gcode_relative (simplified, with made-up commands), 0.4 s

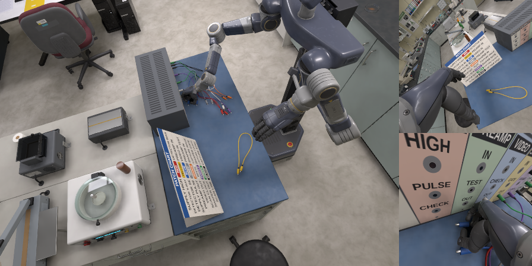R 623 -75 856, 24 23 -94, 70 -71 0, 11, tips 18 28 106, 18 65 108, 6 43 74, -10 40 66, -21 39 60. L 376 433 1261, 0 0 -100, -100 0 0, 96, tips 15 12 123, 21 -106 124, 4 -106 125, -13 -107 122, -28 -104 102. Base. Camera 642 760 1994, -2 -47 -88, -95 27 -12

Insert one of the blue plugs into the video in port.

T1 G91 G1 X0.0 Y0.0 Z0.0 A0.0 B0.0 C0.0 S3.7
T1 M100 (thumb) -0.7 5.3 -0.6
T1 M100 (index) -0.1 -5.0 -0.2
